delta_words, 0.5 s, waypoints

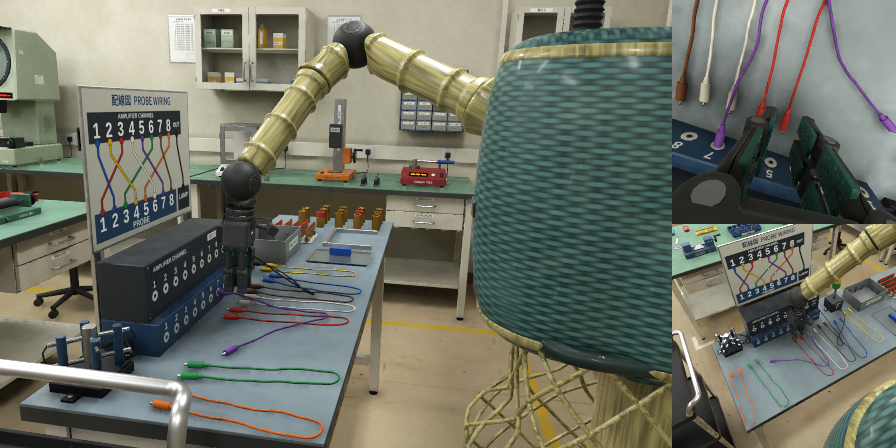R -212 402 1134, -5 100 0, -9 -1 -100, 27. Base. Camera 492, 1 22 97, 100 -3 0

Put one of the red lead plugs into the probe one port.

R right 1 down 14 tipaway 0 B500500500
